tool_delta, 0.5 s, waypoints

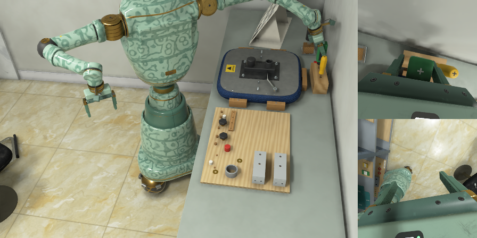R -415 1164 1409, 0 100 1, -93 0 -38, 110. L 680 1190 1839, 41 91 -6, -14 0 -99, 66. Base. Camera 1367, -4 66 75, 100 6 0

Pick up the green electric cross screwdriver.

R500500500 L501500504500500500460 B500500500
